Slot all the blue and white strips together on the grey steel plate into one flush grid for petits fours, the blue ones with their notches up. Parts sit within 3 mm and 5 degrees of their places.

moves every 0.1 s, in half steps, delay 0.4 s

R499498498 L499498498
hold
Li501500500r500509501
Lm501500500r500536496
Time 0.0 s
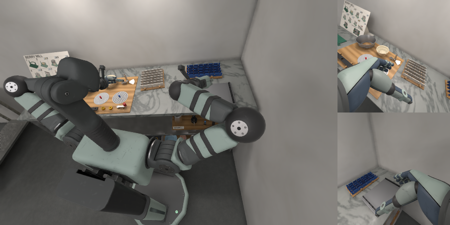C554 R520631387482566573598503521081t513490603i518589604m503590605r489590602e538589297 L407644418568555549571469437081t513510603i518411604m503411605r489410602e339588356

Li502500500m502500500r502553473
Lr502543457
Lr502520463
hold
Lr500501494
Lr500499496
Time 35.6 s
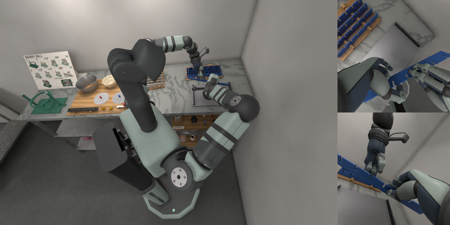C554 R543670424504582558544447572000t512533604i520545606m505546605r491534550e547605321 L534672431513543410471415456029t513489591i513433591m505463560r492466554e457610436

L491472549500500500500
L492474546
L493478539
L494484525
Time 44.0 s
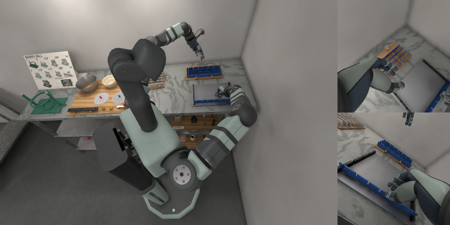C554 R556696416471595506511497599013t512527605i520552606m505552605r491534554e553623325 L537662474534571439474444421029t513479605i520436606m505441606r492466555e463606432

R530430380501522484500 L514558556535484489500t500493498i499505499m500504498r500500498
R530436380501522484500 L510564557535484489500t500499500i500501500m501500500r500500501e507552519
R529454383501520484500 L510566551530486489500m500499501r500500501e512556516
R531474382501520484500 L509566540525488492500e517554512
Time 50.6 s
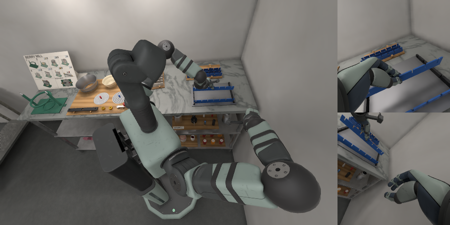C554 R575669350508598515547483587014t513526605i520553606m505552606r491534555e548588262 L550693429552585498503496400000t512469605i520458606m505456606r492465552e482609424

hold
hold
hold
L498500501
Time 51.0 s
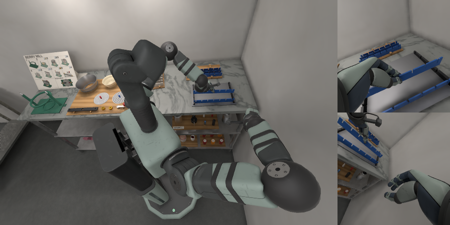C554 R575669350508598515547483587014t513526605i520553606m505552606r491534555e548588262 L550695426552585498503496400000t512469605i520457606m505456606r492465552e486610422

hold
hold
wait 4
L497500499
L497506499
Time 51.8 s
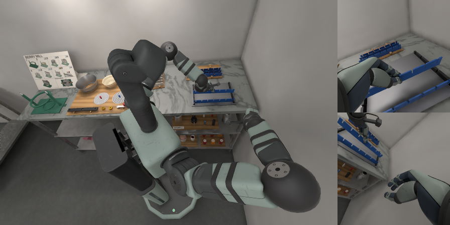C554 R575669350508598515547483587014t513526605i520553606m505552606r491534555e548588262 L550695426552585498503496400000t512469605i520457606m505456606r492465552e486610422

L497510499499502498500
L497510499
L497510499499502498500
L496510497
L497510499500502500500
L497510499
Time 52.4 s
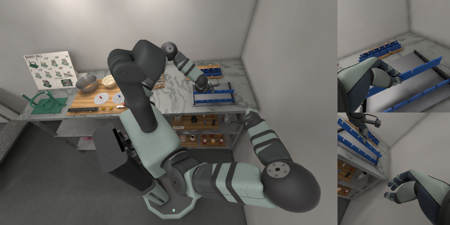C554 R575669350508598515547483587014t513526605i520553606m505552606r491534555e548588262 L550697426552585497503495400000t512469605i520457606m505456606r492465552e486611422

L497510499
L497510499
L499510498
L499510498
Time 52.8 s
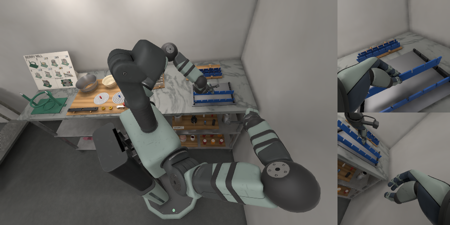C554 R575669350508598515547483587014t513526605i520553606m505552606r491534555e548588262 L550699426553585496501495400000t512469605i520457606m505456606r492465552e486612423

L497510499
L497510499
L497510499
L497510499
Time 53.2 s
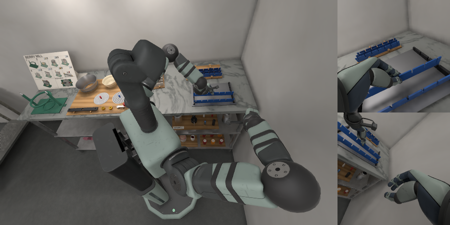C554 R575669350508598515547483587014t513526605i520553606m505552606r491534555e548588262 L550702426553585496501495400000t513469605i520457606m505456606r492465552e487614423

L499510498
L500508500
L502508499
L502506499499500498500
